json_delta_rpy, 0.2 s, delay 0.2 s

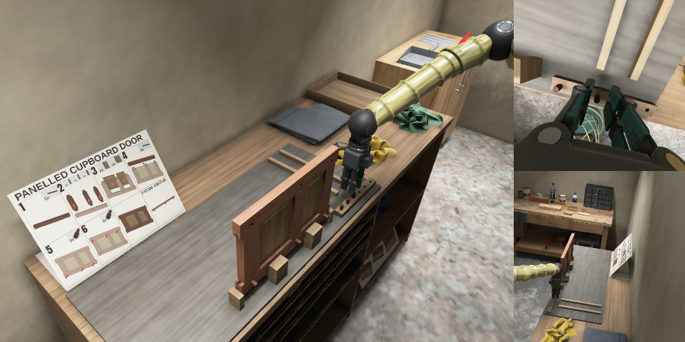R 769 -264 82, 0 0 -100, -32 -95 0, 28. Base. Camera 680 794 918, 30 -73 -61, -93 -38 0

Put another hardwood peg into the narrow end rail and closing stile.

{"arm": {"position": {"x": -0.4, "y": -0.4, "z": -3.4}}}
